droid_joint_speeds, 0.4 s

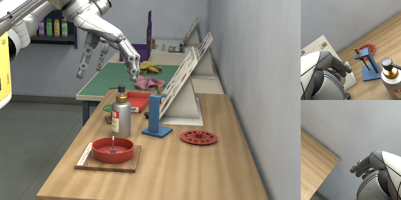R joints 61 85 -20 111 -96 94 -141, 523 -330 362, 0 0 -100, 100 1 0, 104, tips 9 -10 133, 25 112 135, 7 113 135, -11 113 131. L joints 98 103 -87 133 -99 58 -123, 460 297 235, 0 -7 -100, -100 3 0, 104, tips 9 10 133, 25 -112 135, 7 -112 135, -11 -113 132. Torso joints 705. Base. Camera 655 -1253 577, -3 96 -29, 100 4 3

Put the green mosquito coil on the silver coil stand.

[0.00, 0.00, 0.00, 0.00, 0.00, 0.00, 0.00, 0.00, 0.000, 0.000, 0.000, 0.000, 0.000, 0.000, 0.000, 0.000, 0.000, 0.000, 0.000, 0.000, -0.53, 0.20, -0.29, -0.14, -0.14, -0.84, -0.70, 0.00, 0.000, 0.000, 0.000, 0.000, 0.000, 0.000, 0.000, 0.000, 0.000, 0.000, 0.000, 0.000, 0.000, 0.000, 0.000, 0.000]
